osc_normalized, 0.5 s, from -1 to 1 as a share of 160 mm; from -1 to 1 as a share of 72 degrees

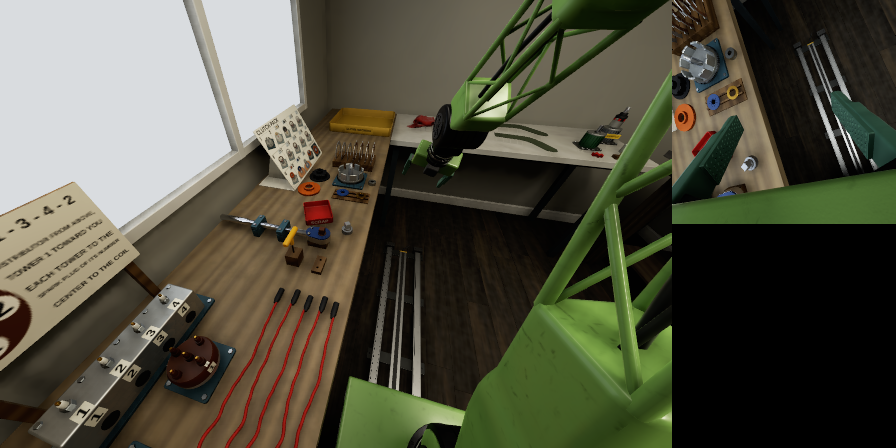R 701 108 232, 56 10 -83, -12 -97 -20, 104. Base. Head 15 42. Camera 21 216 601, 72 19 -67, 25 -97 0

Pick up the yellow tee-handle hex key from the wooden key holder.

[-0.081, -0.007, -0.004, 0.085, 0.043, -0.133, -1.00, 0.000, 0.000, 0.000, 0.000, 0.000]
